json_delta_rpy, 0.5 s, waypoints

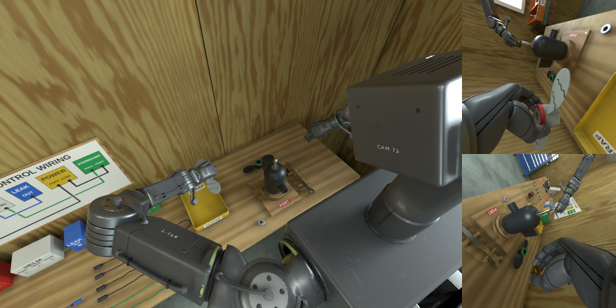R 495 -324 227, 44 0 -90, 16 98 7, 11, tips 12 27 104, 20 51 104, 5 52 105, -8 36 47, -19 35 43. L 565 157 231, 58 -1 -81, 0 100 -1, 31, tips 10 -19 104, 18 -64 105, 2 -63 105, -11 -56 102, -23 -72 93. Base. Camera 32 244 976, 60 -23 -77, -47 -88 -10

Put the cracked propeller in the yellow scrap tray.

{"right": {"position": {"x": 0.1, "y": 0.0, "z": 0.0}, "rotation": {"roll": 0.1, "pitch": 0.0, "yaw": 0.0}, "grip": 0.00, "thumb": {"thumb_x": 0.9, "thumb_y": 9.8, "thumb_z": -3.0}, "index": {"index_x": -1.4, "index_y": -3.3, "index_z": -0.3}, "middle": {"middle_x": -0.1, "middle_y": -5.9, "middle_z": -2.6}, "ring": {"ring_x": -0.1, "ring_y": 0.2, "ring_z": 0.6}, "little": {"little_x": 0.2, "little_y": 0.0, "little_z": 0.0}}, "left": {"position": {"x": 21.4, "y": 61.2, "z": -125.4}, "rotation": {"roll": 0.6, "pitch": -0.2, "yaw": 0.0}, "grip": 0.21, "thumb": {"thumb_x": 6.3, "thumb_y": -38.2, "thumb_z": -18.2}, "index": {"index_x": -1.8, "index_y": 26.2, "index_z": -8.2}, "middle": {"middle_x": 1.0, "middle_y": 15.6, "middle_z": -5.1}, "ring": {"ring_x": 0.0, "ring_y": 0.1, "ring_z": 0.0}, "little": {"little_x": 0.0, "little_y": -0.5, "little_z": -0.1}}, "base": {"forward": 0.0, "left": -0.1, "turn_left": 0.0}}
